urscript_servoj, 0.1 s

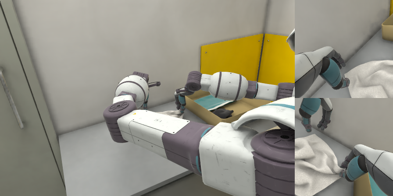R joints 92 30 -65 85 36 -76 55, 901 -106 46, 0 1 -100, 100 -9 -1, 0, tips 23 44 154, 30 65 156, 6 62 153. L joints 108 23 -82 58 65 -53 24, 1013 89 77, 0 0 -100, -96 28 0, 46, tips 22 -25 153, 29 -91 154, 6 -91 155. Torso joints 407. Base. Camera -85 524 704, 83 -35 -44, -42 -90 -8
servoj([1.6080, 0.5247, -1.1305, 1.4870, 0.6280, -1.3203, 0.9677]) # right
rq_move(255) # right
set_thumb([0.023, 0.044, 0.154]) # right
set_index([0.030, 0.065, 0.156]) # right
set_middle([0.006, 0.062, 0.153]) # right
servoj([1.8890, 0.3974, -1.4293, 1.0118, 1.1383, -0.9226, 0.4138]) # left
rq_move(156) # left
set_thumb([0.022, -0.025, 0.153]) # left
set_index([0.029, -0.091, 0.154]) # left
set_middle([0.006, -0.091, 0.155]) # left
set_torso([0.407])
set_base([0.000, 0.000, 0.0000])

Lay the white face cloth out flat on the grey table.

servoj([1.6081, 0.5249, -1.1303, 1.4867, 0.6289, -1.3199, 0.9666]) # right
set_thumb([0.025, 0.079, 0.139]) # right
set_index([0.028, 0.040, 0.143]) # right
set_middle([0.007, 0.053, 0.148]) # right
servoj([1.8532, 0.3850, -1.4282, 0.9858, 1.1201, -0.8894, 0.4080]) # left
set_thumb([0.022, -0.024, 0.153]) # left
set_base([0.000, 0.000, -0.0003])
